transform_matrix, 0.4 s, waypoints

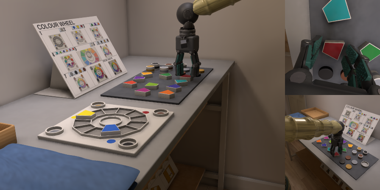R 664 -515 44, 0 0 -100, 100 -7 0, 58. Camera 143 639 343, 52 -80 -30, -85 -53 -3
matrix: 0.066 0.998 -0.004 0.664 0.998 -0.066 0.003 -0.515 0.003 -0.004 -1.000 0.044; gripper: 0.058

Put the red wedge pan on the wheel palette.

matrix: 0.056 0.998 -0.002 0.663 0.998 -0.056 0.002 -0.515 0.002 -0.003 -1.000 0.037
